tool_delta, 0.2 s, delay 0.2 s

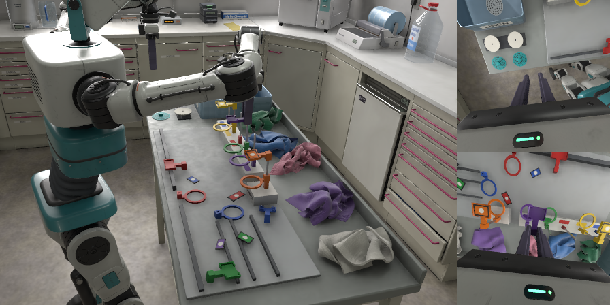R 74 530 1169, 2 100 1, -24 -1 97, 15. L -281 483 1542, 0 100 0, 24 0 -97, 24. Base. Camera 738, 2 49 87, 100 -3 0

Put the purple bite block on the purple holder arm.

R479475515501500500485 L500500500500500500500 B500500500
